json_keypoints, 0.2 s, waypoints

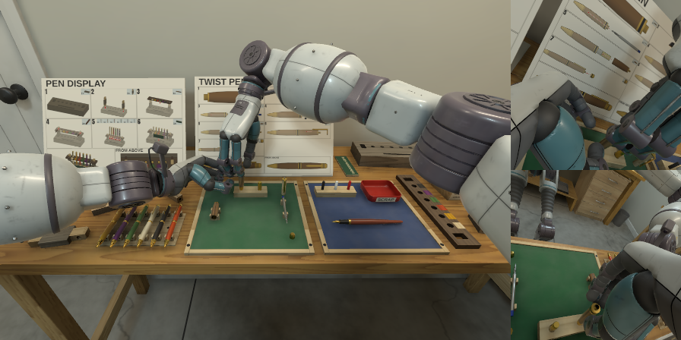R 807 36 93, 0 0 -100, -82 57 0, 21, tips 21 38 153, 34 79 155, 9 79 155. L 809 62 45, 7 -91 -40, -99 -13 10, 13, tips 24 -34 134, 26 -81 136, 8 -54 93. Base. Head 0 32. Camera 268 1 420, 84 0 -53, 0 -100 0
{"right": {"points": [807.2, 36.9, 213.1, 823.7, 24.7, 93.1, 790.1, 48.1, 93.1], "thumb": [21.3, 37.6, 152.9], "index": [33.6, 78.9, 154.7], "middle": [9.0, 79.2, 154.6]}, "left": {"points": [799.7, 170.9, 93.3, 792.3, 59.5, 46.5, 825.0, 63.7, 43.1], "thumb": [24.0, -34.4, 133.7], "index": [26.0, -81.4, 135.6], "middle": [8.4, -54.5, 92.6]}, "base": [0.0, 0.0, 0.000], "head": [0.003, 0.564]}

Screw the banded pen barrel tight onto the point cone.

{"right": {"points": [807.3, 35.8, 213.1, 820.2, 25.9, 93.1, 793.7, 44.4, 93.1], "thumb": [21.3, 41.6, 152.9], "index": [33.6, 73.7, 154.7], "middle": [9.0, 73.9, 154.6]}, "left": {"points": [799.6, 171.0, 93.4, 792.0, 59.5, 46.6, 825.1, 63.8, 43.1], "thumb": [24.0, -34.5, 133.7], "index": [26.1, -80.8, 135.5], "middle": [8.4, -54.0, 91.9]}, "base": [0.0, 0.1, 0.000], "head": [0.003, 0.565]}
